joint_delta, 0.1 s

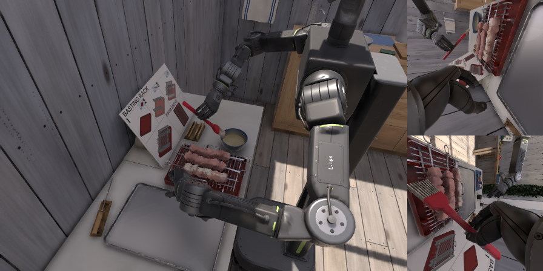R joints 67 31 -87 118 44 -44 -27, 453 66 217, 65 17 -74, -30 95 -4, 13, tips 13 24 104, 17 50 106, 4 50 106, -11 49 102, -23 46 92. L joints -29 64 22 104 113 -51 -120, 443 406 187, 70 0 -71, 0 100 0, 38, tips 13 -14 105, 20 -65 105, 6 -65 105, -8 -34 55, -18 -33 50. Torso joints 860. Base. Camera 207 840 858, 21 -70 -68, -95 -30 1

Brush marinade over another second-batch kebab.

R492605480597519531459487t500517495i500491497m500496497r500498499l500500500 L500500500500500500500499t500499500i500500500m500499500r500500500l500500499 B500500500
